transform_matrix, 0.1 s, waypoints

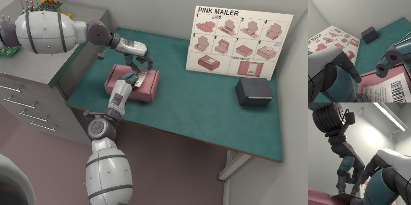R 628 -164 110, 90 -18 -41, 36 -25 90, 22, tips 23 28 151, 22 88 154, 9 53 90. L 722 -184 97, 7 -24 -97, -29 92 -25, 16, tips 22 -33 153, 23 -84 155, 9 -54 93. Base. Camera 103 -372 740, 56 12 -82, 21 -98 0
right matrix: 0.261 0.360 0.896 0.628 0.953 -0.246 -0.178 -0.164 0.157 0.900 -0.408 0.110; gripper: 0.022; thumb: 0.023 0.028 0.151; index: 0.022 0.088 0.154; middle: 0.009 0.053 0.090
left matrix: -0.953 -0.293 0.072 0.722 -0.302 0.923 -0.239 -0.184 0.003 -0.249 -0.968 0.097; gripper: 0.016; thumb: 0.022 -0.033 0.153; index: 0.023 -0.084 0.155; middle: 0.009 -0.054 0.093
base: 0.000 0.000 0.000

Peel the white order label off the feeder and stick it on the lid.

right matrix: 0.256 0.365 0.895 0.617 0.955 -0.242 -0.175 -0.165 0.153 0.899 -0.410 0.111; gripper: 0.036; thumb: 0.020 0.015 0.153; middle: 0.009 0.054 0.093
left matrix: -0.952 -0.297 0.078 0.722 -0.307 0.919 -0.249 -0.184 0.002 -0.261 -0.965 0.094; gripper: 0.019; thumb: 0.021 -0.030 0.154; index: 0.022 -0.084 0.154; middle: 0.009 -0.055 0.093
base: 0.000 0.000 0.001
